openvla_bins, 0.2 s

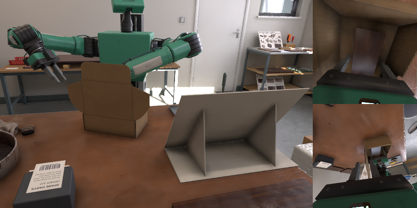R -389 -98 904, 57 81 14, 26 -35 90, 29. L -172 78 1003, -3 93 36, 26 -34 90, 88. Base. Camera 1246, 2 -93 -37

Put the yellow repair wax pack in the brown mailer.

128 128 128 128 128 128 68 128 109 121 128 128 128 205 128 128 128
